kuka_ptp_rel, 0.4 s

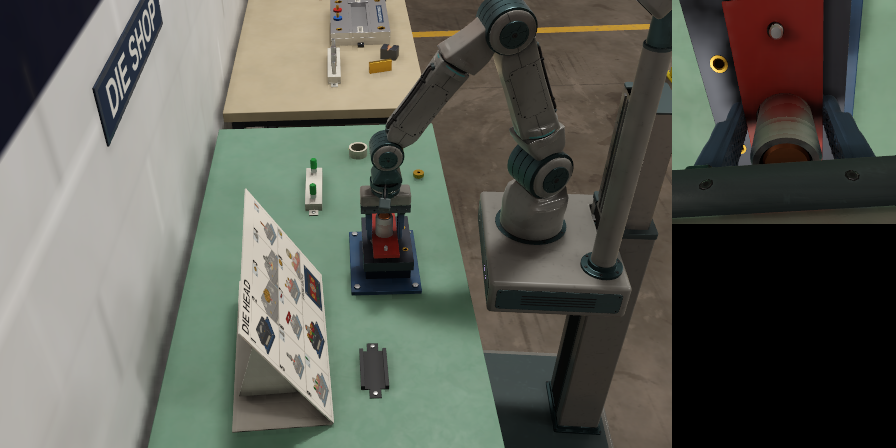R joints -28 15 -15 132 7 33 92, 405 90 94, 1 0 -100, 99 11 1, 58. Torso joints 538. Base. Camera 365 1414 1155, 9 -78 -62, -100 -9 -3

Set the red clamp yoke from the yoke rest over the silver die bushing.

PTP_REL {A1 0.15, A2 0.77, A3 0.22, A4 0.06, A5 0.40, A6 -0.74, A7 -0.32}
GRIP(73.7)
